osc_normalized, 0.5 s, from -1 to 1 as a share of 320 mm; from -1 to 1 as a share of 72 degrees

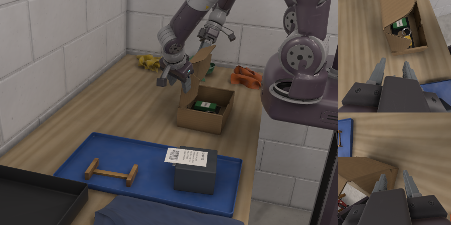R 427 -371 966, 22 50 -84, 39 -83 -40, 44. L 410 0 990, -1 -58 -81, -93 31 -21, 46. Base. Camera 115 1182 1476, 24 -87 -44, -95 -29 6

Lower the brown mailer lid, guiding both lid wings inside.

[-0.106, 0.008, -0.013, -0.006, -0.003, 0.000, 0.07, 0.009, -0.130, 0.000, 0.002, 0.001, -0.007, 0.01, 0.000, 0.000, 0.000]
